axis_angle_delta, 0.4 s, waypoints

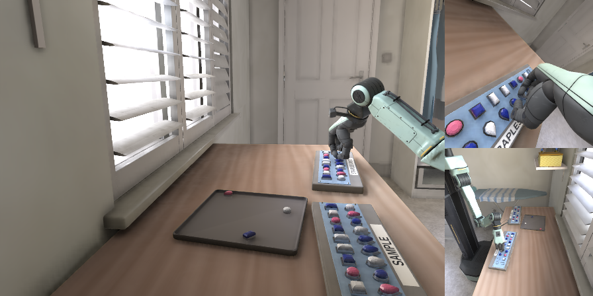R 498 -311 39, 0 0 -100, 39 -92 0, 5, tips 22 39 129, 24 74 131, 8 52 89, -13 49 79. Base. Camera 534 831 333, 31 -93 -22, -95 -31 -3

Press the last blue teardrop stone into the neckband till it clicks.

position: 0.4 -0.3 -2.2; rotation: 0.00 -0.03 1.00 8.0; thumb: 0.0 0.0 0.0; index: 0.0 -0.1 0.0; middle: 0.0 0.0 0.0; ring: 0.0 0.0 -0.1
base: 0.0 0.0 0.0
